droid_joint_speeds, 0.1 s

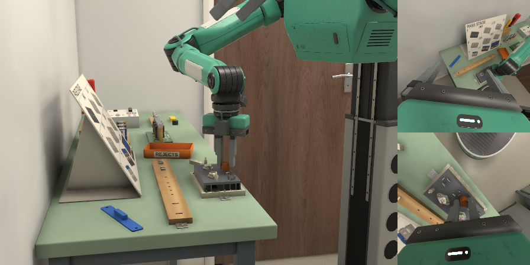R joints 64 10 -93 92 -116 84 -138, 482 65 64, 0 0 -100, -67 74 0, 21. L joints 44 55 -18 108 -90 79 -18, 613 310 422, 45 -61 -65, -80 -60 0, 110. Torso joints 801. Base. Camera 1067 1077 388, -44 -87 -21, -89 45 -1

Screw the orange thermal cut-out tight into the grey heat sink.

[-0.01, -0.01, -0.01, -0.02, 0.00, -0.01, 0.00, 0.84, 0.00, 0.00, 0.00, 0.00, 0.00, 0.00, 0.00, 0.00, 0.000, 0.000, 0.000, 0.00]
